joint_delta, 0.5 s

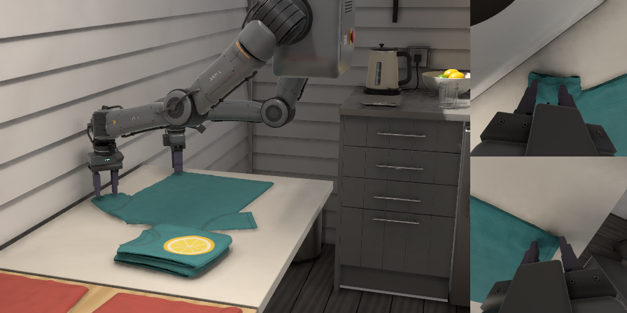R joints 15 -3 4 80 -36 -96 2, 507 -206 33, 0 0 -100, 51 -86 0, 43. L joints 43 -2 -17 40 -42 -74 11, 614 100 32, 5 -2 -100, -71 -70 -2, 43. Torso joints 516. Base. Camera -336 1748 647, 30 -92 -26, -95 -31 -1

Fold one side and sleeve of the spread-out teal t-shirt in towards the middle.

R504498523493411499374500 L536507471446440536373500 B500500500
